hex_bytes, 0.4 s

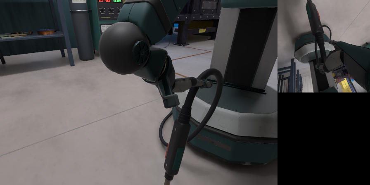R 150 163 355, 96 10 26, -25 74 63, 54, tips 22 27 125, 27 144 97, 5 48 114. Base. Camera 610, -1 45 89, 100 2 0

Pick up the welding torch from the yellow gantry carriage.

80080080080080080098F800800800800800800800800800800800800
